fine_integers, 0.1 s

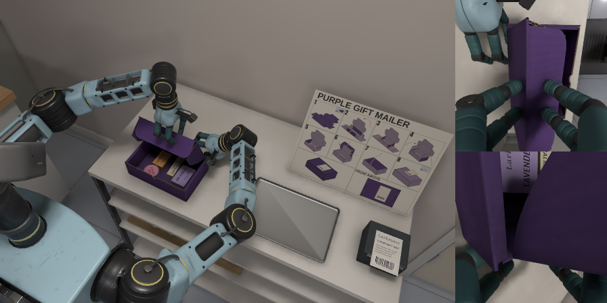R 599 -58 44, -2 71 -71, 1 71 71, 43, tips 18 -30 131, 19 30 131, -19 30 131, -19 -29 131. L 519 -13 200, 2 0 -100, -100 2 -2, 22, tips 19 20 131, 19 -18 131, -19 -18 131, -19 20 131. Base. Camera -44 -445 1029, 56 24 -80, 44 -90 3
59903,-5840,4442,-34,-28833,-11949,4324,1847,-2987,13101,1857,2957,13119,-1857,2952,13100,-1857,-2940,13083,51871,-1303,19975,-21933,22289,-152,2180,1882,2034,13099,1857,-1766,13113,-1857,-1795,13110,-1857,1972,13126,0,0,0

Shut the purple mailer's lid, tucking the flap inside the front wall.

59843,-5818,4349,-15,-28791,-11932,4354,1851,-3008,13077,1857,2980,13122,-1857,2982,13102,-1857,-2971,13086,49490,-1265,17923,-21586,21934,-949,2134,1897,2013,13104,1857,-1766,13013,-1857,-1722,13098,-1857,1916,13157,-2,12,-3
